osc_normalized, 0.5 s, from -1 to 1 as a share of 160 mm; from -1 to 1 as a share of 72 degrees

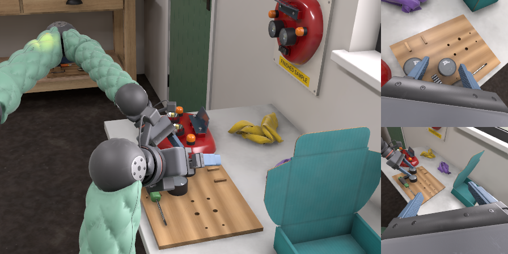R 653 8 1091, 44 79 -43, 87 -26 42, 110. L 586 361 873, 64 -21 -74, -32 -95 -1, 73. Camera 741 -808 1608, -9 88 -47, 99 12 4

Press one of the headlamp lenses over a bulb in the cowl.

[0.000, 0.003, 0.000, 0.000, 0.000, 0.000, -1.00, 0.012, -0.083, -0.076, -0.004, 0.000, -0.022, -0.33]
